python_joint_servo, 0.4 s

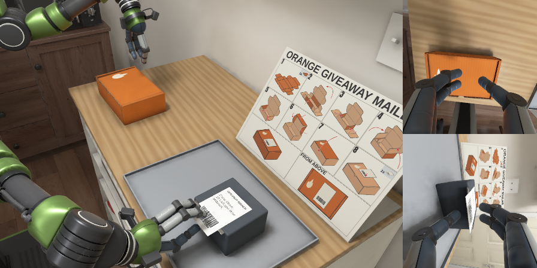R joints 67 1 89 39 -78 -75, 437 -564 84, 98 6 -17, 17 1 98, 33, tips 0 -26 146, 12 25 146, -12 24 147. L joints -14 22 95 38 -99 118, 579 25 173, 5 0 -100, 4 -100 0, 29, tips 0 24 145, 12 -22 147, -12 -22 147. Torso joints 725. Base. Camera 235 -916 624, 41 67 -62, 85 -52 1
right.servo_j([1.177, 0.013, 1.553, 0.673, -1.359, -1.315])
right.gripper.move(0.033)
right.move_thumb(0.000, -0.026, 0.146)
right.move_index(0.012, 0.025, 0.146)
right.move_middle(-0.012, 0.024, 0.147)
left.servo_j([-0.252, 0.386, 1.659, 0.658, -1.724, 2.052])
left.gripper.move(0.029)
left.move_thumb(0.000, 0.024, 0.145)
left.move_index(0.012, -0.022, 0.147)
left.move_middle(-0.012, -0.022, 0.147)
torso.move(0.725)
base.move(0.000, 0.000, 0.000)

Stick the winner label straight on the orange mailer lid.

right.servo_j([1.168, 0.016, 1.551, 0.670, -1.353, -1.306])
right.gripper.move(0.032)
right.move_thumb(0.000, -0.023, 0.146)
right.move_index(0.012, 0.023, 0.146)
right.move_middle(-0.012, 0.022, 0.147)
left.gripper.move(0.030)
left.move_index(0.012, -0.023, 0.147)
left.move_middle(-0.012, -0.023, 0.147)
